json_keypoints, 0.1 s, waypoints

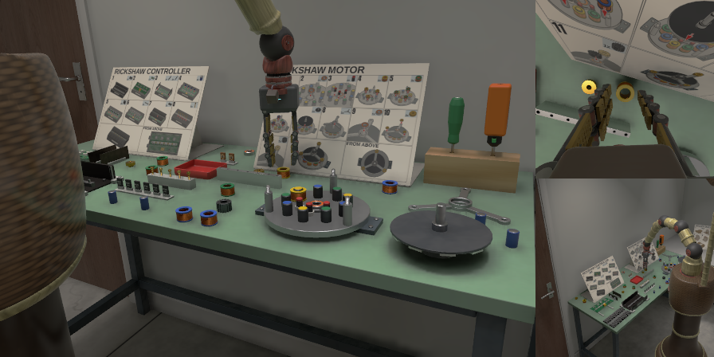R 382 -576 54, 0 0 -100, -30 -95 0, 43. Base. Camera -678 -414 361, 94 -11 -32, -13 -99 -5
{"arm": {"points": [381.8, -575.1, 173.7, 391.2, -545.5, 53.5, 372.2, -605.8, 53.8]}, "base": [0.0, 0.0, 0.000]}

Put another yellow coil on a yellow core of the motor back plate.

{"arm": {"points": [381.4, -576.4, 153.9, 390.9, -547.4, 33.6, 371.7, -607.7, 34.2]}}
